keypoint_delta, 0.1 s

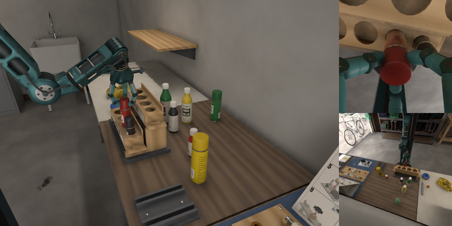R -194 412 870, -1 100 -1, 7 -1 -100, 36, tips 0 -26 151, 23 13 151, -23 13 152. Base. Camera 619, -1 47 88, 100 1 0

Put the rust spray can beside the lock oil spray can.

R500519500501499485499499514t500519491i475482484m526484485 B500500500
